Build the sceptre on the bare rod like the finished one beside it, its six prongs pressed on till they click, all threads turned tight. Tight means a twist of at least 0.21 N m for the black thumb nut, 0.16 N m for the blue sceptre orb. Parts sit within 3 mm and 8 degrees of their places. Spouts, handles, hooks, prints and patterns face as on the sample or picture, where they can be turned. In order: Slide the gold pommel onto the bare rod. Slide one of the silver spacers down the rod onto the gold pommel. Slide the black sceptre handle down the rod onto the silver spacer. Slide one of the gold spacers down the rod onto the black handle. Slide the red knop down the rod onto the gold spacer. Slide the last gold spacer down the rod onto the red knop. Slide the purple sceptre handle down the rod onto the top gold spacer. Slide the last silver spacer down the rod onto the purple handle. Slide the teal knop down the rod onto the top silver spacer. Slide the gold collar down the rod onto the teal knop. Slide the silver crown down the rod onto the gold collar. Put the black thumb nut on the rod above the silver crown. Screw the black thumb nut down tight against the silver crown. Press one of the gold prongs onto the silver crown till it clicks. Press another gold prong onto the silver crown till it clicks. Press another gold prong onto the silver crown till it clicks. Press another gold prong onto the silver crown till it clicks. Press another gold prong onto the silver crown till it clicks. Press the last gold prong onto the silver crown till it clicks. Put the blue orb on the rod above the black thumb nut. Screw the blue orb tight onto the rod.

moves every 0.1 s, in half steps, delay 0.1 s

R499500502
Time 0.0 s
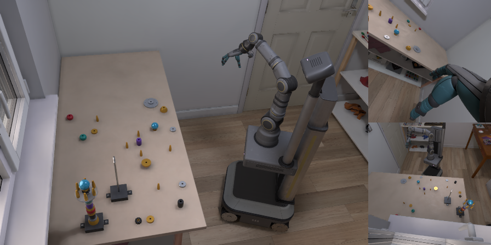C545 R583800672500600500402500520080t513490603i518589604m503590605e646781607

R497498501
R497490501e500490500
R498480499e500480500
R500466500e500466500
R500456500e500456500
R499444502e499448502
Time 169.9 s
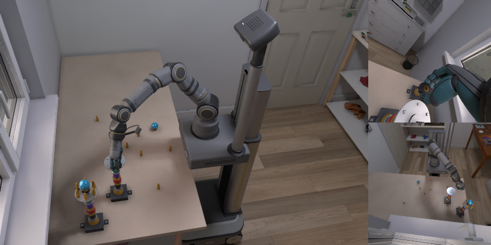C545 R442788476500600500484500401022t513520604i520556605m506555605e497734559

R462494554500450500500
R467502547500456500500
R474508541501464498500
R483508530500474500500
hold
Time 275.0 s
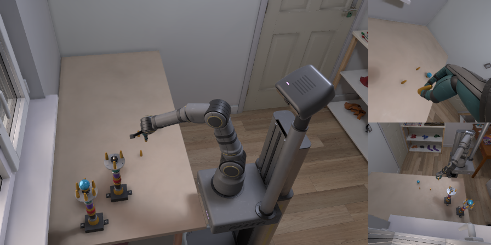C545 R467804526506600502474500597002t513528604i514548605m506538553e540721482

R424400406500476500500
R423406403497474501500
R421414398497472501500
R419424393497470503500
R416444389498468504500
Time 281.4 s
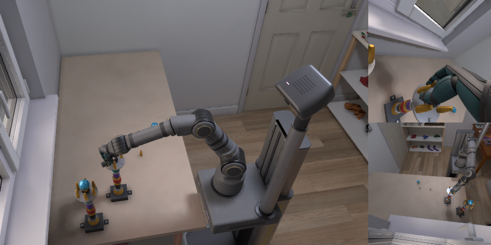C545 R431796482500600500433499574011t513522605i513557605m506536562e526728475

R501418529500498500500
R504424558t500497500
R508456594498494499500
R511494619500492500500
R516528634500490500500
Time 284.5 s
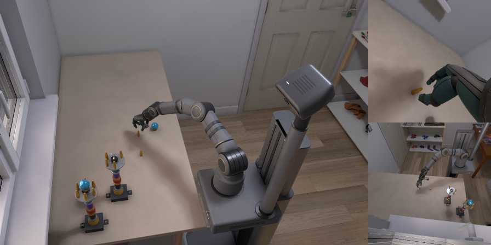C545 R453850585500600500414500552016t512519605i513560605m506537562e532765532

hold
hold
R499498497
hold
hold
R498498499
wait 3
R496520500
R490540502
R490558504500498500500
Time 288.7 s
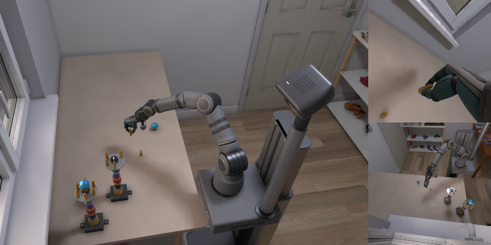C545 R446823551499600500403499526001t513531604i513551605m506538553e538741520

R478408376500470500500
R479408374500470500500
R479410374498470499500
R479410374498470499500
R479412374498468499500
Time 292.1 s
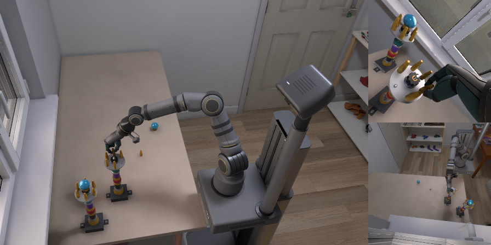C545 R436797496499600500402499480000t507533603i515549605m506538554e537730507

R498532504i506469481
R498532504t510533481
hold
hold
R498528504
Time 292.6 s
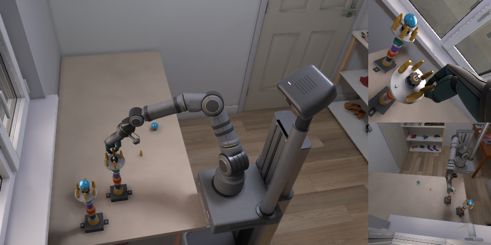C545 R436797496498600500402498480000t506532603i514548604m506538553e537730507

R498518506
R500508506
R500498506
R500490506
R500490504
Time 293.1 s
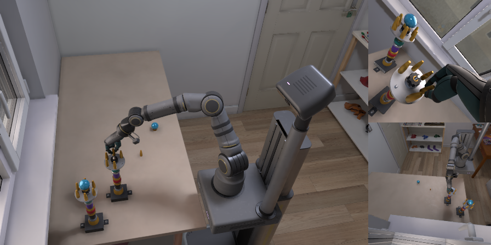C545 R436797496499600500402499480000t505532603i514548604m506538553e537730506

hold
R500492504
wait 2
Rt506518493i503484493
Rt499500500i500499500
Rt499499500i498501500
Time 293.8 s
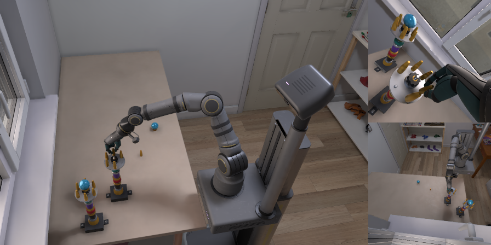C545 R436796496500600500402500480000t506533603i519548605m506538553e538730506

R500496500500498500500t499497500i495502500
R499498502t500497500i498501499
Rt500497500i499501499
Rt503492501i499506500m500499503
Rt506493501i499508501m500499506
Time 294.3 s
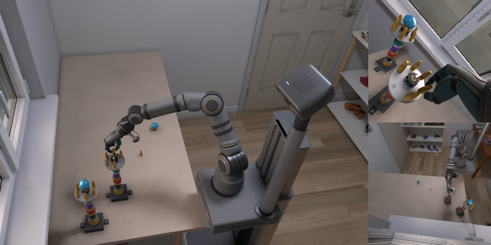C545 R436796496500600500402500479005t505527603i514553604m506537553e538730507

R500484500t506495501i499506501m500498506
R500456500t504498500i499501500m499500505
R503434514500502500500t503496500i500502500m499500504
R508430538500504500500i500501500m500500502
R515460567500508500500m500500502
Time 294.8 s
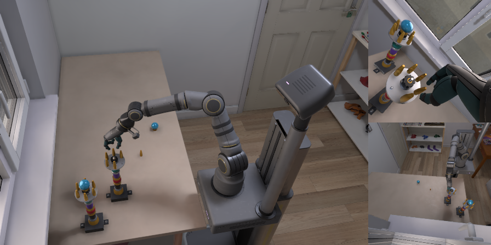C545 R437788498500600500402500480014t512521604i513559605m505536561e539729506

R521508591500510500500
R527552602500512500500
R532584604500512500500e520522545
R536600600500512500500e519526549
R539606594500512500500e519530549
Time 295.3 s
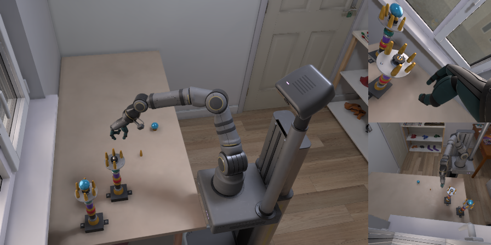C545 R441794514500600500401500486016t513519604i513560605m505536562e543730510

R541612589500512500500e515532547
R543614583501510498500e513536547
R543618579500510500500
R544618577502510501500
R543620574500510500500
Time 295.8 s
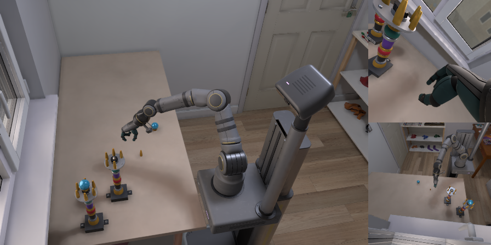C545 R450818533500600499400500494016t513519604i513560605m505536562e546739522

R543620574502510501500
R540620571501508498500
R538618566500508500500
R532608554500508500500
R525592539
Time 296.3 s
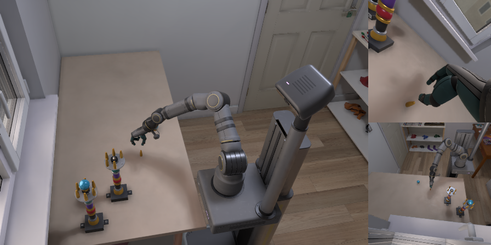C545 R458839545500600500400500500016t513519604i513560605m505536562e547748529

R514566523
R506538511
hold
R500504500
hold
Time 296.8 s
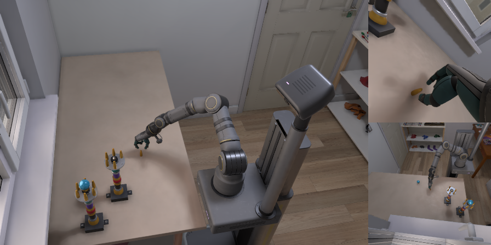C545 R460849549499600500400499502016t513519604i513560605m505536562e547756534

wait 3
R494520500
R490542498
R489558500
R492560499t500502500i500498500
R496542498t500505500i500496500
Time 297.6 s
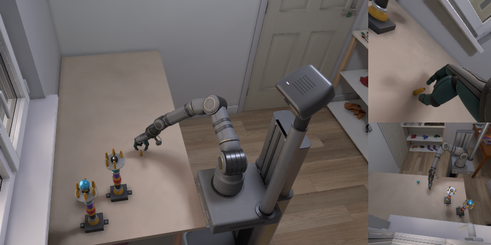C545 R459854549499600500400499502016t513519604i513560605m505536562e545759534

R498524499
Rt500504500i500496500
Rt500503500i500496500
Rt500503500i500496500
Rt500503500i500496500
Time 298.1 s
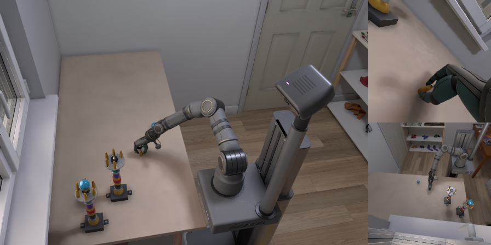C545 R459860549499600500400499502008t513525604i513555605m505536562e543763535

Rt500503500i500496500
Rt500503500i500495500
Rt500504500i501495500
Rt500502499i500497499
R500484496t500506498i501494497m500500498
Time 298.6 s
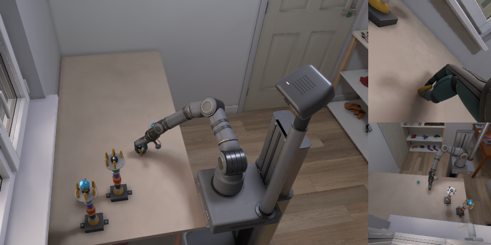C545 R459859549499600500400499502002t513528605i513550606m505536562e543763535

R501456492501498498500t501510496i502490496m500500497
R503422477501488498500
R506396455500476500500t501510497m500500497
R510384435502464501500m500500497
R511380416502456501500
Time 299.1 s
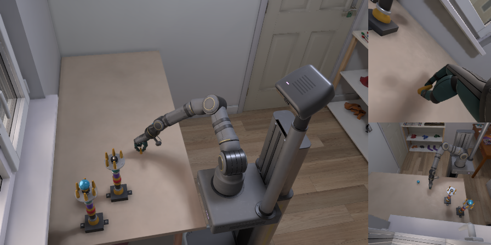C545 R459848546500600500400500495001t513529604i514549605m505536559e548754533

R512382408502450501500m500500497
R512386403501448498500e547464487
R510390402500446500500e539472490
R508392402500446500500m500500498e531476489
R507394401500446500500e520480489
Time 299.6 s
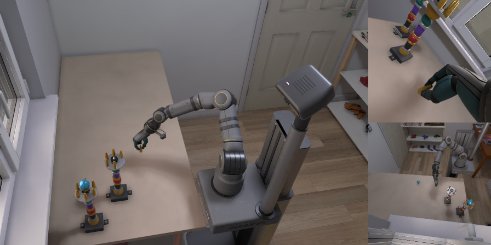C545 R461826528499600501407500463001t513529604i514549605m505536555e556746530

R504396402500446500500
R500398402500446500500m500501499
R492402404498446499500
R485406405498448499500
R476412406498448499500
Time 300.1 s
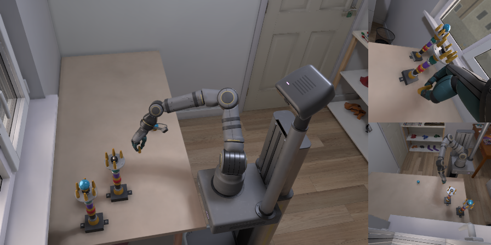C545 R462808511498600502424500435001t513529604i514549605m505537553e557743528

R467418408498448499500
R457424411499448497500
R444436416499448497500
R435452421499448497500
R439480433498456499500
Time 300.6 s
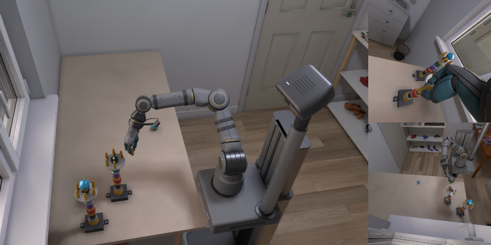C545 R454791492499600501454500411001t513529604i514549605m505537553e539745524

R453512452498468499500
R470528472500482500500
R486526488
hold
hold
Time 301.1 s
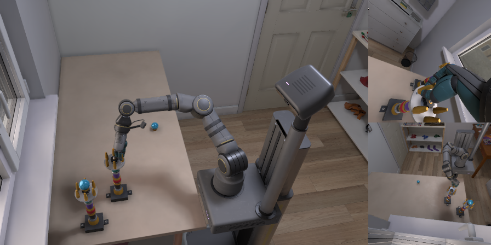C545 R447792484500600500470500404001t513529604i514549605m505537553e529749521

hold
hold
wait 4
R497506501t502509497
R497512501
R497518501
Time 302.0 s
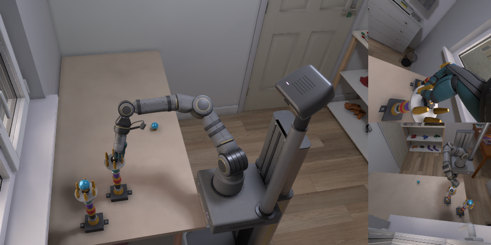C545 R446793484500600500470500404001t513529604i514549605m505537553e529749521

R497518501
R500514500
R500508500
hold
hold
